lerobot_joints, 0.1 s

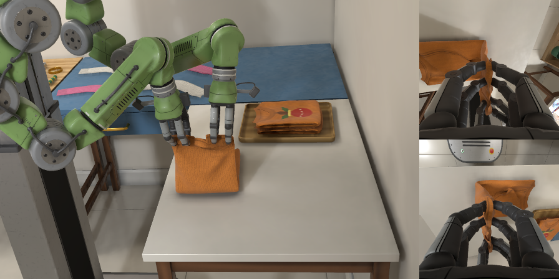R joints -34 -40 58 106 122 151 64, 315 -15 946, 11 16 -98, -1 99 16, 2, tips 18 -6 147, 18 12 146, -18 8 147, -18 -11 147. L joints -22 -21 76 57 139 145 -119, 423 -14 946, -10 -25 -96, 2 -97 25, 2, tips 18 7 147, 18 -11 146, -18 -9 148, -18 9 148. Torso joints 742. Base. Camera 569 -1146 1562, -14 87 -48, 99 10 -9
{"right_j1.pos": -34.4, "right_j2.pos": -39.9, "right_j3.pos": 57.9, "right_j4.pos": 106.3, "right_j5.pos": 122.4, "right_j6.pos": 150.6, "right_j7.pos": 64.1, "right_grip.pos": 2, "right_thumb_x.pos": 18.0, "right_thumb_y.pos": -6.3, "right_thumb_z.pos": 146.7, "right_index_x.pos": 18.4, "right_index_y.pos": 11.8, "right_index_z.pos": 145.9, "right_middle_x.pos": -18.4, "right_middle_y.pos": 8.2, "right_middle_z.pos": 146.9, "right_ring_x.pos": -18.4, "right_ring_y.pos": -11.2, "right_ring_z.pos": 147.4, "left_j1.pos": -22.0, "left_j2.pos": -21.0, "left_j3.pos": 76.4, "left_j4.pos": 57.1, "left_j5.pos": 139.3, "left_j6.pos": 144.7, "left_j7.pos": -119.0, "left_grip.pos": 2, "left_thumb_x.pos": 18.0, "left_thumb_y.pos": 6.9, "left_thumb_z.pos": 147.0, "left_index_x.pos": 18.4, "left_index_y.pos": -11.0, "left_index_z.pos": 145.8, "left_middle_x.pos": -18.4, "left_middle_y.pos": -8.9, "left_middle_z.pos": 147.6, "left_ring_x.pos": -18.4, "left_ring_y.pos": 8.7, "left_ring_z.pos": 147.9, "t1.pos": 742.0, "forward.pos": 0.0, "left.pos": 0.0, "turn_left.pos": 0.0}

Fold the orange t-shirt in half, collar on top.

{"right_j1.pos": -36.9, "right_j2.pos": -36.9, "right_j3.pos": 56.0, "right_j4.pos": 105.7, "right_j5.pos": 123.3, "right_j6.pos": 150.3, "right_j7.pos": 67.2, "right_grip.pos": 0, "right_thumb_x.pos": 18.0, "right_thumb_y.pos": 17.9, "right_thumb_z.pos": 132.2, "right_index_x.pos": 18.4, "right_index_y.pos": -21.2, "right_index_z.pos": 126.9, "right_middle_x.pos": -18.4, "right_middle_y.pos": -25.4, "right_middle_z.pos": 124.6, "right_ring_x.pos": -18.4, "right_ring_y.pos": 25.3, "right_ring_z.pos": 124.9, "left_j1.pos": -18.4, "left_j2.pos": -23.0, "left_j3.pos": 77.6, "left_j4.pos": 57.4, "left_j5.pos": 140.4, "left_j6.pos": 145.4, "left_j7.pos": -122.6, "left_grip.pos": 0, "left_thumb_x.pos": 18.1, "left_thumb_y.pos": -18.3, "left_thumb_z.pos": 132.2, "left_index_x.pos": 18.4, "left_index_y.pos": 22.3, "left_index_z.pos": 126.3, "left_middle_x.pos": -18.4, "left_middle_y.pos": 27.5, "left_middle_z.pos": 124.0, "left_ring_x.pos": -18.4, "left_ring_y.pos": -28.4, "left_ring_z.pos": 123.9, "t1.pos": 742.0, "forward.pos": 0.2, "left.pos": 0.0, "turn_left.pos": 0.0}
